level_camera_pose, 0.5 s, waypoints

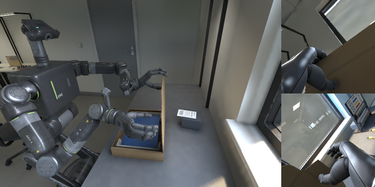R 17 331 415, 96 17 20, 20 0 -98, 62, tips 15 8 124, 21 86 125, 4 86 125, -12 86 121, -27 86 110. L 104 281 687, 94 28 -17, -28 96 5, 63, tips 15 -8 125, 21 -88 125, 4 -86 125, -13 -86 122, -27 -91 109. Base. Camera 611, -3 45 89, 100 7 0
R504583354596517520520500402062t500500500i500500500m500500500r500500500l500500500 L526570422594528483472596505063t500500500i500500500m500500500r500500500l500500500 B500500500

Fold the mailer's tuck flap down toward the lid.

R505583354596517520520500402063m500501500l499503499 L528573421598494482506600499062t500499500i500503500l500504501
